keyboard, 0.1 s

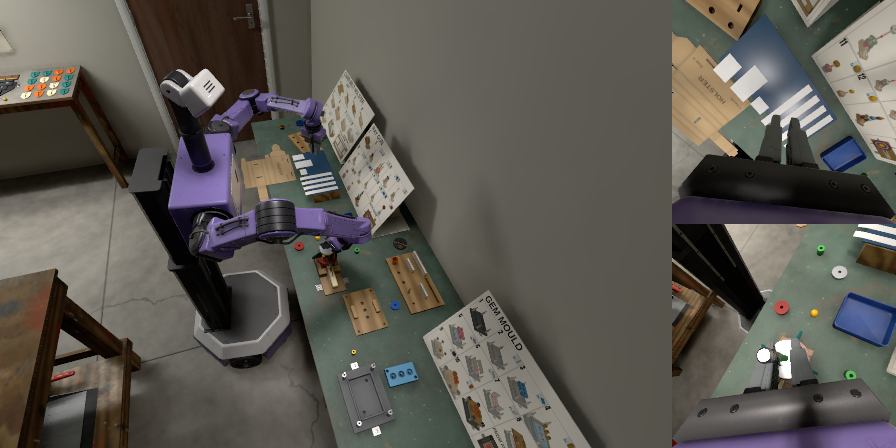R 5 1017 736, -47 81 35, 59 0 81, 21. L -51 970 1189, 5 99 9, 85 0 -52, 13. Base. Camera 1171, 3 78 63, 100 -4 0

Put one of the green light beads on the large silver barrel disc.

R> f1 x21
